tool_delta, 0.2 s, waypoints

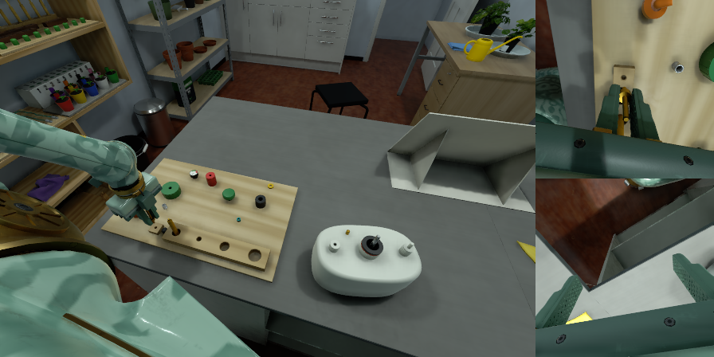R 369 409 -57, 0 100 0, -82 0 57, 110. L -316 528 341, 0 100 -1, 43 1 90, 14. Base. Head 35 47. Camera 598, 0 74 68, 100 0 0

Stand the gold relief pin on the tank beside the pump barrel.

R500500500 L483508457500500500486
